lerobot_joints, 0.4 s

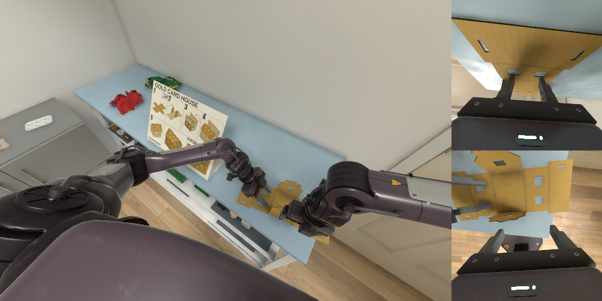R joints 97 34 -115 124 -69 -13 -1, 359 -111 903, 10 0 -99, -2 -100 0, 98. L joints 39 35 -62 87 -55 -3 29, 449 3 817, 0 -68 -74, 100 -1 0, 50. Torso joints 767. Base. Camera 123 33 1472, 56 26 -78, 42 -91 0
{"right_j1.pos": 96.8, "right_j2.pos": 34.1, "right_j3.pos": -115.3, "right_j4.pos": 124.5, "right_j5.pos": -68.8, "right_j6.pos": -13.1, "right_j7.pos": -1.2, "right_grip.pos": 89, "left_j1.pos": 39.2, "left_j2.pos": 35.0, "left_j3.pos": -62.4, "left_j4.pos": 87.2, "left_j5.pos": -55.4, "left_j6.pos": -2.9, "left_j7.pos": 28.5, "left_grip.pos": 46, "t1.pos": 767.2, "forward.pos": 0.0, "left.pos": 0.0, "turn_left.pos": 0.0}

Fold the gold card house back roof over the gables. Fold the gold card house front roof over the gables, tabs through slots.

{"right_j1.pos": 97.1, "right_j2.pos": 36.9, "right_j3.pos": -116.0, "right_j4.pos": 125.9, "right_j5.pos": -68.6, "right_j6.pos": -13.6, "right_j7.pos": -2.8, "right_grip.pos": 89, "left_j1.pos": 39.1, "left_j2.pos": 34.7, "left_j3.pos": -62.8, "left_j4.pos": 86.7, "left_j5.pos": -55.2, "left_j6.pos": -3.5, "left_j7.pos": 28.4, "left_grip.pos": 46, "t1.pos": 766.8, "forward.pos": 0.1, "left.pos": 0.0, "turn_left.pos": 0.0}
